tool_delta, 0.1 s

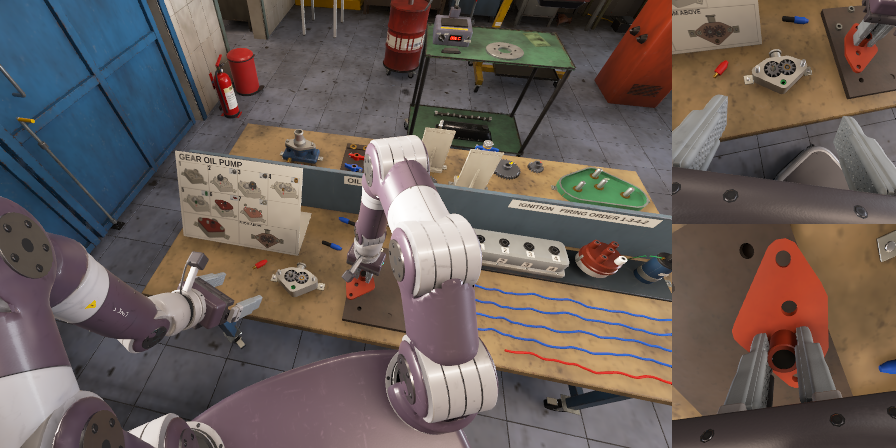R 81 821 437, 0 100 1, -91 0 42, 23. L -215 622 293, 35 73 58, 85 1 -52, 94. Base. Camera 905, 0 79 61, 100 0 0

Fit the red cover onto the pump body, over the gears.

R510545481500500538490 L500500500500500500500 B500500500
